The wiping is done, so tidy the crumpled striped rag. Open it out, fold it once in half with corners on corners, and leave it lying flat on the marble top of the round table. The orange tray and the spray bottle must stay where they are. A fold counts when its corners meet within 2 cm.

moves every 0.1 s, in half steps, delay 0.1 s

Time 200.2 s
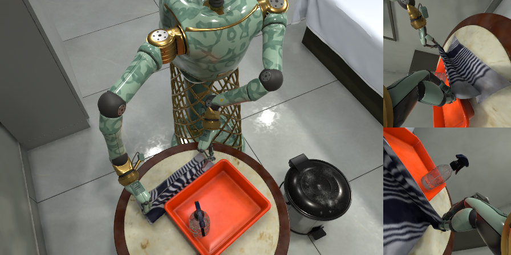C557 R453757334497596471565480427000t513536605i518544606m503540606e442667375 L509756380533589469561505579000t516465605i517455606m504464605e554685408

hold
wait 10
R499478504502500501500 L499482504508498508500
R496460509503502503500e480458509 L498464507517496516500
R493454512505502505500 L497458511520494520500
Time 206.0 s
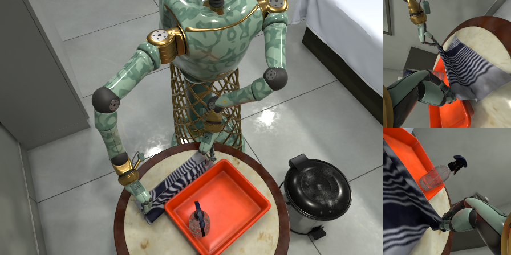C557 R453755334497596471565480427000t513536605i518544606m503540606e438666378 L509755379530593478559500581000t516465605i517455606m504464605e557683407

hold
hold
hold
L500500502
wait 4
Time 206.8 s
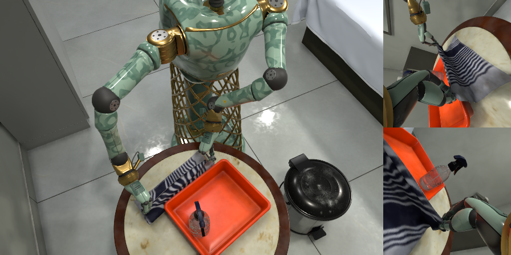C557 R453755334497596471565480427000t513536605i518544606m503540606e438666378 L509755379530593478559500581000t516465605i517455606m504464605e557683407

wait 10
R497500511 L493500512502500501500
R490502519 L485502522503500503500
R487502522 L482502527505500505500
R486504524e486510512 L484504527508500506500
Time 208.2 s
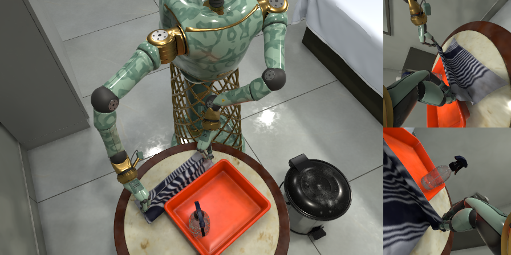C557 R451756336497596471565480427000t513536605i518544606m503540606e437666378 L507755382529594480559499581000t516465605i517455606m504464605e556683408

R486508524 L486508524508500508500
R486510524 L486512524508500508500
R486516526 L488516524510500508500
R486520524 L487520522513500509500
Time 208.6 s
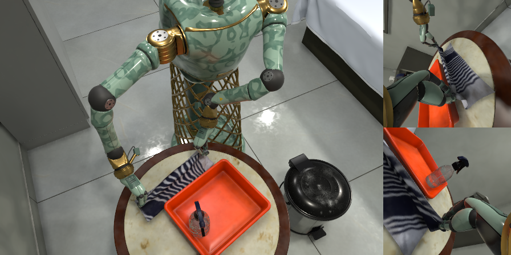C557 R448758341497596471565480427000t513536605i518544606m503540606e435667381 L503757387523596486559497581000t516465605i517455606m504464605e555685408

R489522521 L488524519513500509500
R490522519 L492524517513502509500
R494522516 L493526514511502510500
R495524514 L495526512511500510500
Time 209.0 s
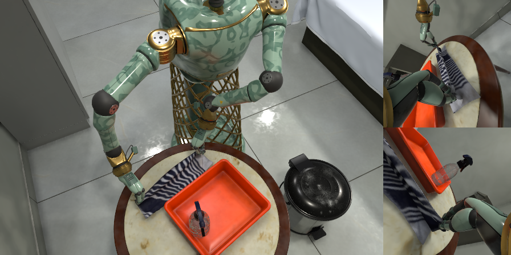C557 R445763345497596471565480427000t513536605i518544606m503540606e436672381 L500763391516599496560493580000t516465605i517455606m504464605e555688410

R496526509 L496526509508500508500
R497524505 L498526507505502505500
R499522504 L499524504505502503500
R499522504 L501520504
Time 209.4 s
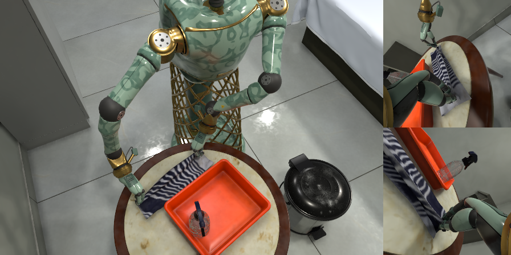C557 R444770347498596471565480427000t513536605i518544606m503540606e440680380 L499770393511599502561491579000t516465605i517455606m504464605e555693412

R500512502 L501512504500500502500
hold
hold
R501498504
hold
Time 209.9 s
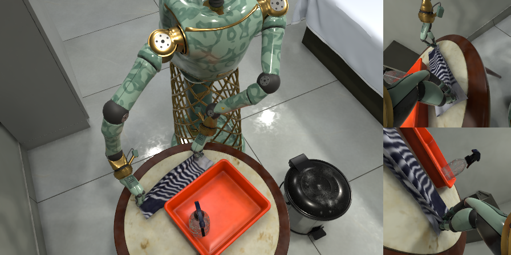C557 R444772347497596471565480427000t513536605i518544606m503540606e441682381 L499771393511599503561491579000t516465605i517455606m504464605e554694413

hold
R501484498 L504484499
R504468493 L507468494498498499500
R508462490 L510464491495498497500
R510462489 L512464491495498495500
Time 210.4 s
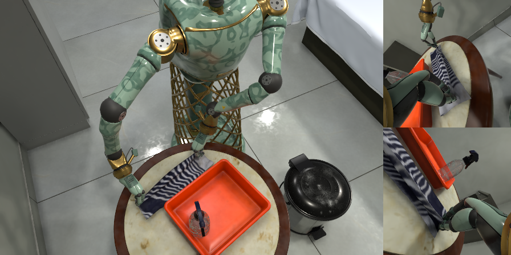C557 R444768346497596471565480427000t513536605i518544606m503540606e439679380 L499768392511599502560492579000t516465605i517455606m504464605e556691412

R511460485 L513462486495496495500e510480489
R512458481 L514460482492496494500
R514458476 L517460479490496492500
R520460474e491468504 L520460474487494491500
